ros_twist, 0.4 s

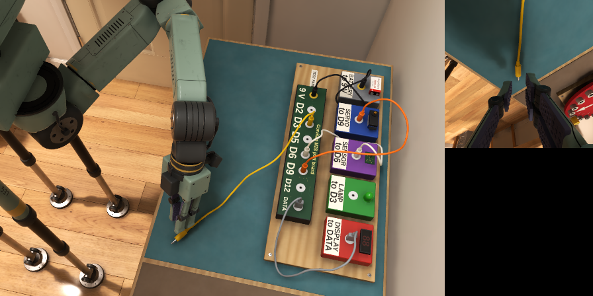R 552 -143 923, -7 -40 -91, 81 -56 18, 21. Base. Camera 712 -429 1786, -11 47 -88, 98 21 -1

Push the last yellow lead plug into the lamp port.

twist: {linear: {x: 0.011, y: -0.011, z: -0.095}, angular: {x: 0.00, y: 0.03, z: 0.02}}
gripper: {position: 0.021}
cmd_vel: {linear: {x: 0.000, y: 0.000}, angular: {z: 0.000}}
